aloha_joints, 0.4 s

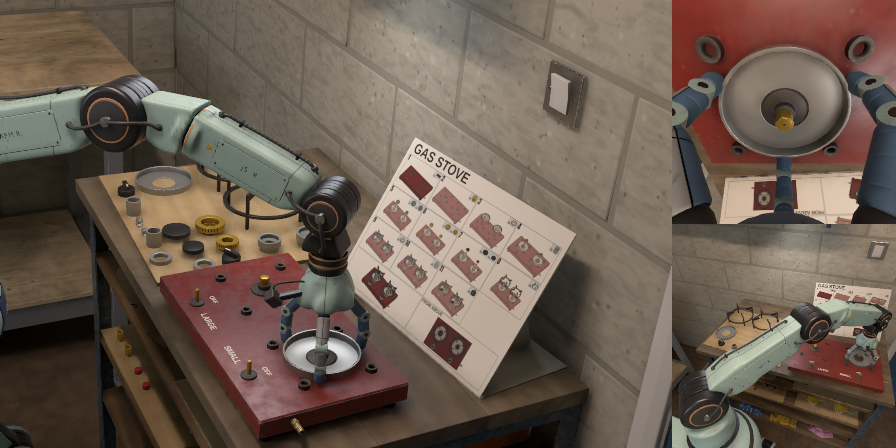R joints 44 58 46 6 69 -107, 480 -474 66, 1 -1 -100, 48 88 0, 118, tips 0 -67 147, 59 34 147, -57 33 147. Torso joints 273. Base. Camera -149 -1677 988, 42 79 -46, 90 -44 7
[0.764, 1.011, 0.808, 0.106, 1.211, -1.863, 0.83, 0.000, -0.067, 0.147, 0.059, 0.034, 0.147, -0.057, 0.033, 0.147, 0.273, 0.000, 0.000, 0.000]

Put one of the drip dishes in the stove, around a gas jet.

[0.765, 1.010, 0.810, 0.108, 1.208, -1.863, 0.95, 0.000, -0.076, 0.147, 0.066, 0.039, 0.147, -0.066, 0.038, 0.147, 0.273, 0.000, 0.000, 0.000]
